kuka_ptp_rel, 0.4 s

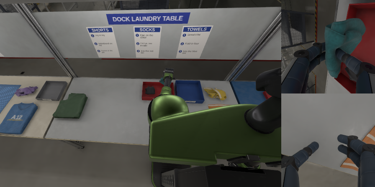R joints -19 -22 116 24 -102 72, 299 -134 131, 17 -19 -97, 63 -73 26, 37, tips 0 -28 145, 12 27 146, -12 27 146. L joints -8 37 50 -1 -82 9, 784 137 208, 71 1 -70, -70 -1 -71, 8, tips 0 21 143, 12 -4 148, -12 -5 147. Torso joints 801. Base. Camera -112 280 1248, 55 9 -83, 8 -100 -5

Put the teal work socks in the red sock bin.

R: PTP_REL {A1 0.03, A2 0.01, A3 -0.82, A4 -0.06, A5 0.71, A6 -0.36}
R: GRIP(37.2)
L: PTP_REL {A1 -0.02, A2 0.28, A3 -1.29, A4 0.00, A5 1.00, A6 0.03}
L: GRIP(0.0)
SET_torso({t1 -36.9})
